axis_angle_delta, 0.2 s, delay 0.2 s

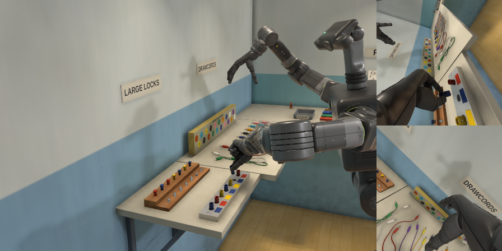R 480 -294 325, 0 0 -100, 100 0 0, 96, tips 15 -12 123, 21 106 124, 4 106 125, -13 107 122, -28 104 102. L 462 84 68, 60 -7 -80, -6 99 -13, 3, tips 17 -34 125, 16 -59 126, 7 -44 67, -10 -42 59, -22 -41 54. Base. Camera 266 1295 583, 28 -92 -28, -96 -28 -4

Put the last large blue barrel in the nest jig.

right position: 0.0 0.0 0.0; thumb: 0.0 0.0 0.0
left position: -1.1 1.2 -0.1; rotation: 0.45 -0.72 -0.52 15.0; gripper: 0.0; thumb: 0.0 -0.7 -0.2; index: 0.1 0.8 -0.2; middle: 0.0 0.0 0.0; ring: 0.0 0.0 -0.1; little: 0.1 0.0 0.0
base: 0.0 0.0 0.0
